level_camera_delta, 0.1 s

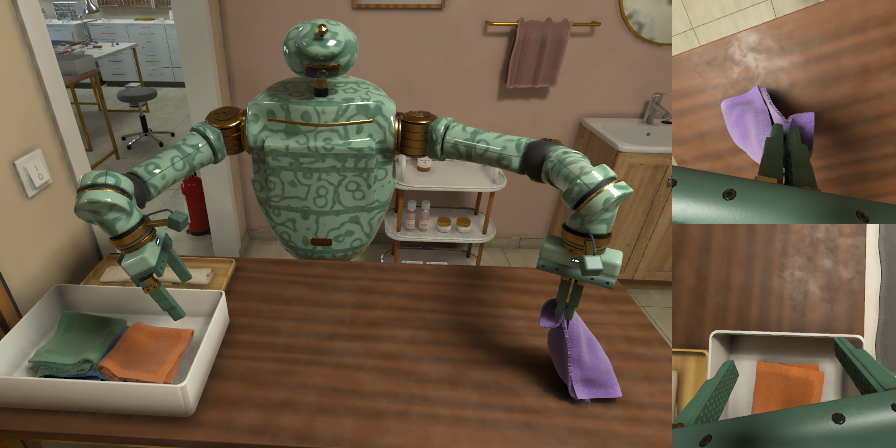R -278 504 606, 38 92 3, 18 -4 -98, 100. L 387 505 561, 0 99 -11, -83 6 56, 4. Base. Camera 686, 0 51 86, 100 0 0

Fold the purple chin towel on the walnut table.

R500500500500500500500 L480460517495499501497 B500500500
